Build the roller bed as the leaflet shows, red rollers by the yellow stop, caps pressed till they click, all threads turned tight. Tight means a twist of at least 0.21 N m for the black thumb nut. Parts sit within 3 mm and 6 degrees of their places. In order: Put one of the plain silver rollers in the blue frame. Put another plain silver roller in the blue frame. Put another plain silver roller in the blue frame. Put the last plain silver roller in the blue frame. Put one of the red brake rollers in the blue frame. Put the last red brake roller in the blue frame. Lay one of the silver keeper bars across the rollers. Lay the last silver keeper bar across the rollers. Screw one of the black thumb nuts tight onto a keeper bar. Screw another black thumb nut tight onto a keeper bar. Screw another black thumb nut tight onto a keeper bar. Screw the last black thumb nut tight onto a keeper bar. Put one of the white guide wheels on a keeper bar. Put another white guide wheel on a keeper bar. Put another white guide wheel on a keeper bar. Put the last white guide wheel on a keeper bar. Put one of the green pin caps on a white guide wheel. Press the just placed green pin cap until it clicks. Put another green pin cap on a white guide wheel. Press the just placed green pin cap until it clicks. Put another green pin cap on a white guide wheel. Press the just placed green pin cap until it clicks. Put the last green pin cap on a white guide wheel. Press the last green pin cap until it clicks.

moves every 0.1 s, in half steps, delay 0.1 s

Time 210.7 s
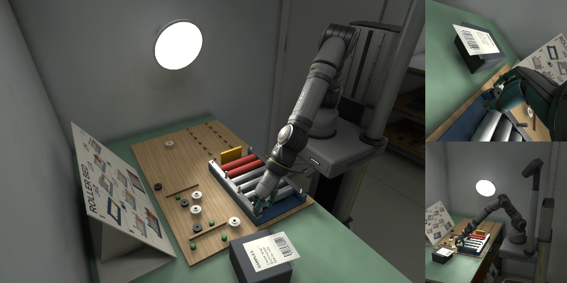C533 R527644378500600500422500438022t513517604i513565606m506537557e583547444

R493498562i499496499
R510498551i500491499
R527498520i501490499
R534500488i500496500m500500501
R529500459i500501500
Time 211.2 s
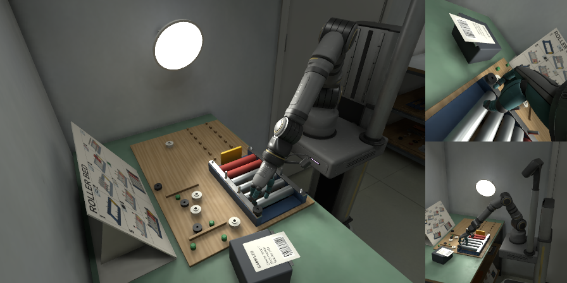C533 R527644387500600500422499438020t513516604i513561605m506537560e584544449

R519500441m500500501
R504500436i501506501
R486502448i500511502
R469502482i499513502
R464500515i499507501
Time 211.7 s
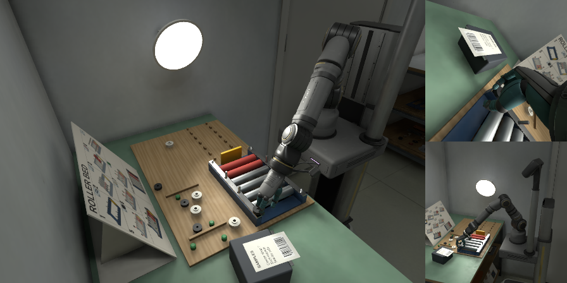C533 R529644377500600500422500438020t513517604i513562605m506537561e585547445

R470498543i499500500m500500501
R478498560i500497500
R494500561
R511500550i500491499
R529500518i501491499
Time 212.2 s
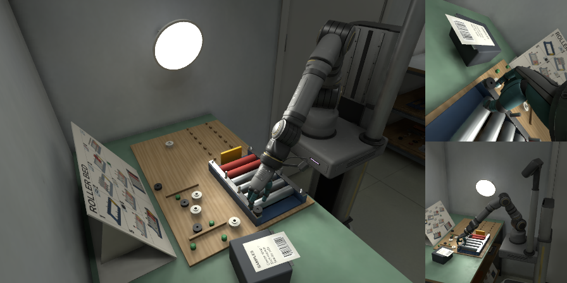C533 R525644385500600500422500438023t513516604i512566606m506537562e582545448

R534498488i500497499
R529500459i500501500
R521500442e498514477
R502500437e483518475
R483502449i500510502
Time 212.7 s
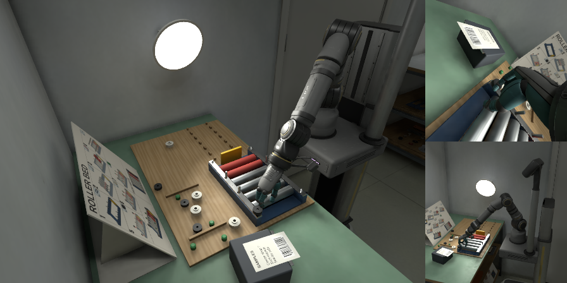C533 R530644383500600500422500438017t513516604i513554603m506537562e586545447

R467500481i499512502
R462500514i499509501
R470498543i500501500
R481498559i500498500
R494500561i500495500
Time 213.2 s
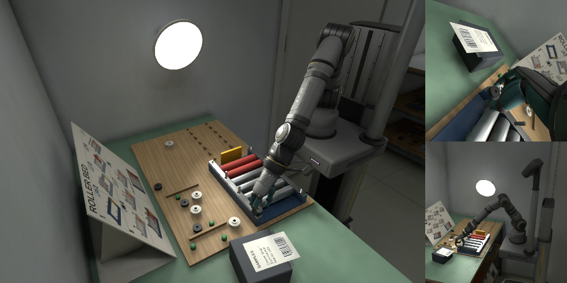C533 R526644380500600500422500437023t513517604i513568606m506537562e582547446

R511500550i500491499
R527500520i500491499
R534498488
R529500459i500501500
R518500443
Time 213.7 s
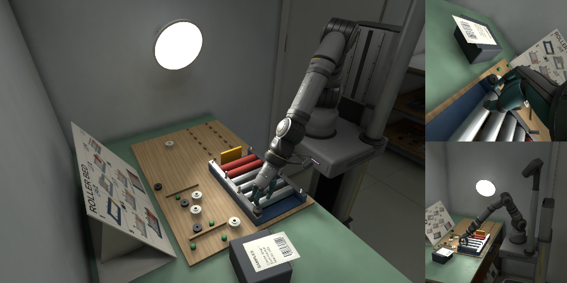C533 R529644386500600500422500438019t513516604i512559605m506537562e585544449

R502500437
R485502450i500510502
R469500482i499513502
R464500515i499510501
R470498543i500501500
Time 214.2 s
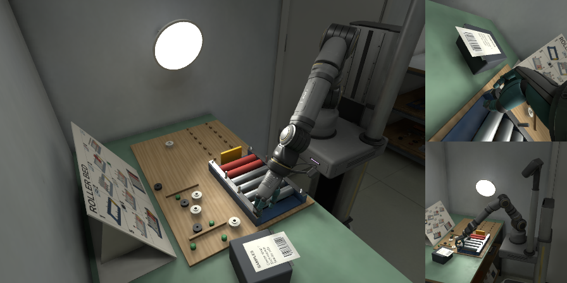C533 R528644377500600500422500438021t513517604i513564605m506537562e583547444

R479498558i500498500
R494500561i500495500
R509500553i499491500
R514500533i500490499
Ri500496499
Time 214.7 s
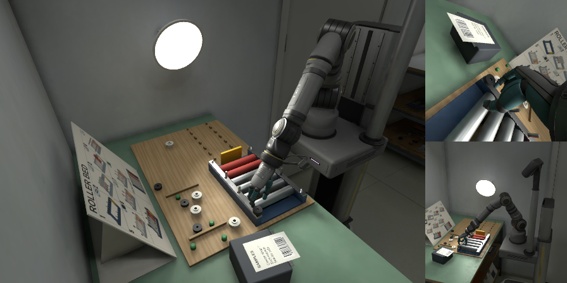C533 R526644387500600500422499438021t513516604i513563606m506537562e583545449

Ri500501500
hold
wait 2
R512498489
R523498472
R526500452
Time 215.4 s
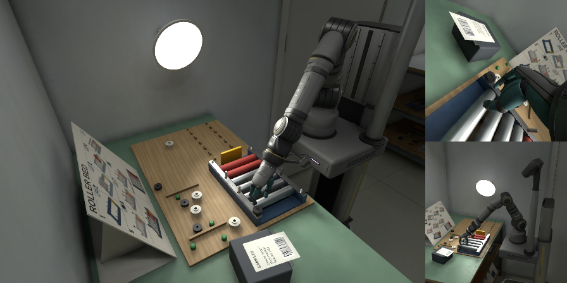C533 R527644388500600500422500438021t513516604i513562605m506537562e584544450

R519500441
R506500432
R488502442i500510501
R469500478i500513502
R464500515i500505501
